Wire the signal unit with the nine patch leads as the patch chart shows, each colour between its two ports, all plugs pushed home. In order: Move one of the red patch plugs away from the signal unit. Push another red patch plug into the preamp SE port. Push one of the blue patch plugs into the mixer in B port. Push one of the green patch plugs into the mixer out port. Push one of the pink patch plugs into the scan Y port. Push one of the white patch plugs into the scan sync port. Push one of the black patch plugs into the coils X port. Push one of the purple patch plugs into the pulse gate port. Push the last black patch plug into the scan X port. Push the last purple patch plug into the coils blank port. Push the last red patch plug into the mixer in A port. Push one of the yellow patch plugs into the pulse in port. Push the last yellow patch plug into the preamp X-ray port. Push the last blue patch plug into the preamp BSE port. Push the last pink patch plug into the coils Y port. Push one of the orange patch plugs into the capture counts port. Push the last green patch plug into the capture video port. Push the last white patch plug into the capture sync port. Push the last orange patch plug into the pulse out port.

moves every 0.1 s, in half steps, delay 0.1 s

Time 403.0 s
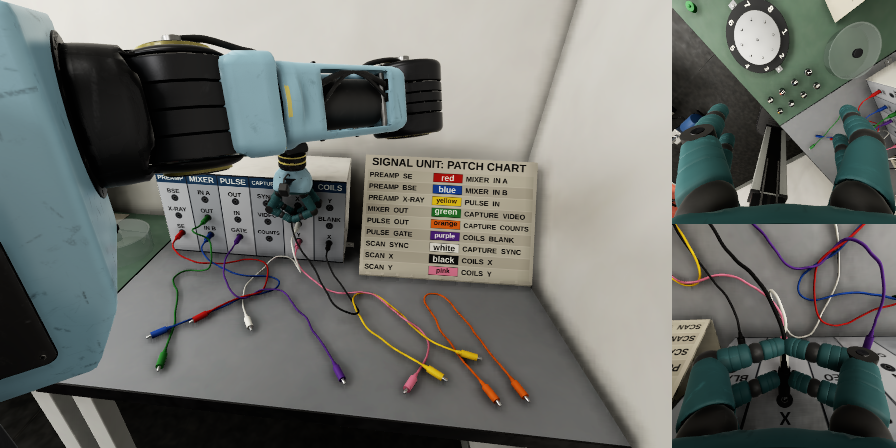C529 R478599421499600499400500509000t519495608i519506609m481511607r481489607e524522363 L335544383500600500569500573112t519566631i519434631m481434631r481566631e326485307

hold
R499498502
R499498502
R500498504
hold
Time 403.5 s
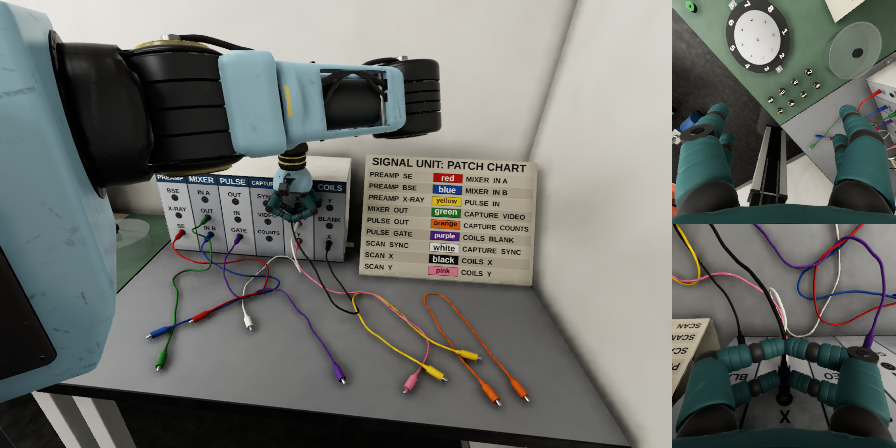C529 R478599421500600500400500509000t519495608i519506609m481511607r481489607e524522363 L335544383500600500569500573112t519566631i519434631m481434631r481566631e326485307

hold
hold
R499496502
R499494502
hold
R499494504
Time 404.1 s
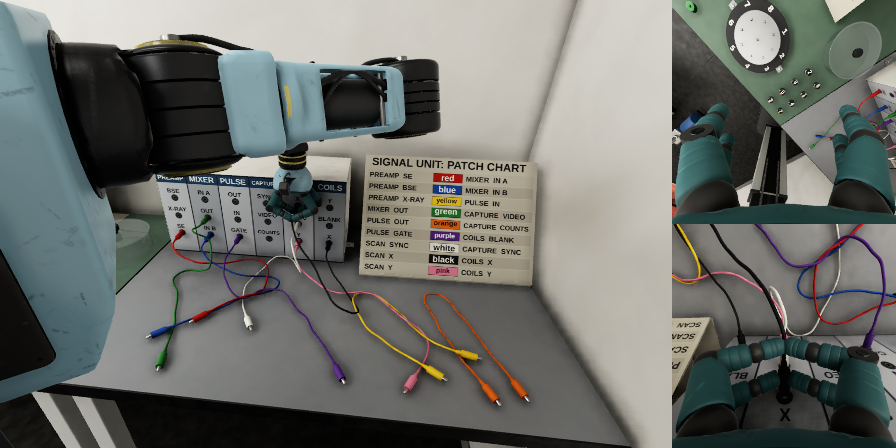C529 R478599422500600500400500509000t519495608i519506609m481511607r481489607e523523363 L335544383500600500569500573112t519566631i519434631m481434631r481566631e326485307

R500494506
R500494511
R501496515
R500496517
R502498518
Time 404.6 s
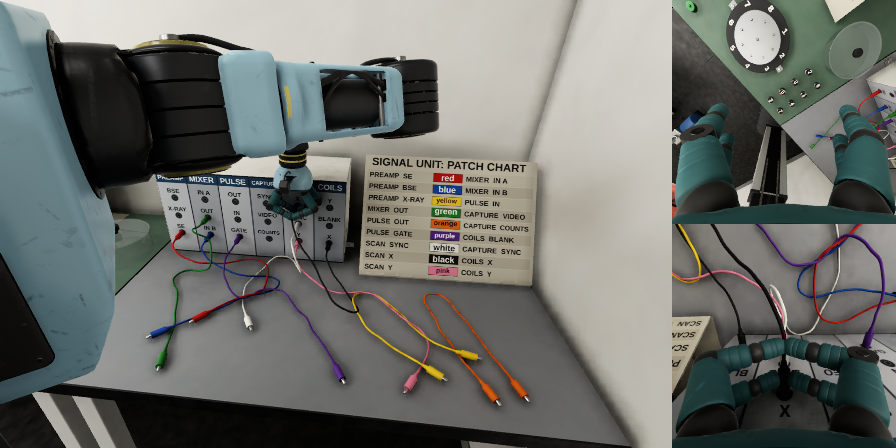C529 R478599423500600499400500509000t519495608i519506609m481511607r481489607e523523364 L335544382500600500569500573112t519566631i519434631m481434631r481566631e326485307

R502498518
R501498513
hold
R500498504
R500498500
